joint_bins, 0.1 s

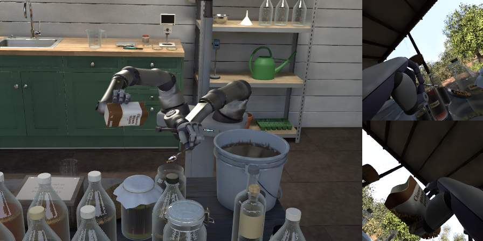R joints 2 66 48 136 57 -165, 830 -74 320, 92 38 -11, 4 17 98, 78, tips 18 1 137, 27 97 139, 6 93 138, -16 96 134. L joints -9 79 37 -127 62 124, 869 221 231, 67 48 -56, -36 -44 -82, 0, tips 18 -41 112, 24 -58 113, 6 -37 101, -11 -28 77. Camera 2185 616 856, -89 -30 -35, -33 94 3

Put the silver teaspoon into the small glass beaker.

128 128 128 128 128 128 150 128 128 128 128 128 128 128 128 128 128 128 128 129 127 129 120 125 120 0 128 128 128 128 128 128 128 128 128 128 128 128
